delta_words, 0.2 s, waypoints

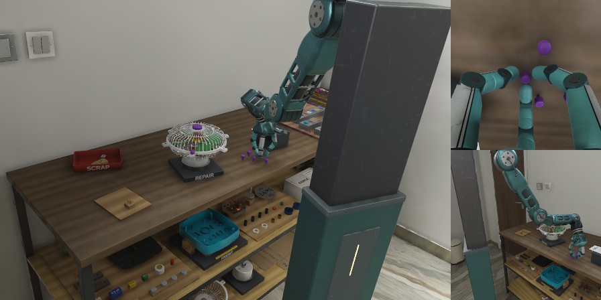R 199 685 1396, 0 100 0, -96 0 -29, 22, tips 0 -20 152, 17 10 153, -16 9 152. Base. Camera 1530, 3 44 90, 100 -7 0

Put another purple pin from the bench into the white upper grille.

R right 0 close 9t500505500i496497500m504498500 B500500500
